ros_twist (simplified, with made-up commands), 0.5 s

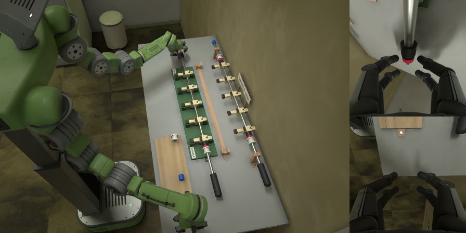R 460 -468 137, 0 2 -100, 100 1 0, 41, tips 19 -29 146, 18 29 147, -18 29 146, -18 -29 146. L 613 613 59, 35 50 -79, -92 0 -40, 39, tips 18 27 146, 18 -27 146, -18 -25 146, -18 25 146. Base. Camera 373 -697 1231, 8 56 -82, 99 -17 -1

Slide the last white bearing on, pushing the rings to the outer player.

right_twist: {linear: {x: 0.000, y: 0.000, z: 0.000}, angular: {x: 0.00, y: 0.00, z: 0.00}}
right_gripper: {position: 0.042}
right_thumb: {thumb_x: 0.000, thumb_y: 0.000, thumb_z: 0.000}
right_index: {index_x: 0.000, index_y: 0.000, index_z: 0.000}
right_middle: {middle_x: 0.000, middle_y: 0.000, middle_z: 0.000}
right_ring: {ring_x: 0.000, ring_y: 0.000, ring_z: 0.000}
left_twist: {linear: {x: -0.052, y: -0.158, z: 0.074}, angular: {x: 0.02, y: 0.10, z: -0.02}}
left_gripper: {position: 0.040}
left_thumb: {thumb_x: 0.000, thumb_y: 0.000, thumb_z: 0.000}
left_index: {index_x: 0.000, index_y: 0.000, index_z: 0.000}
left_middle: {middle_x: 0.000, middle_y: 0.000, middle_z: 0.000}
left_ring: {ring_x: 0.000, ring_y: 0.000, ring_z: 0.000}
cmd_vel: {linear: {x: 0.000, y: 0.000}, angular: {z: 0.000}}
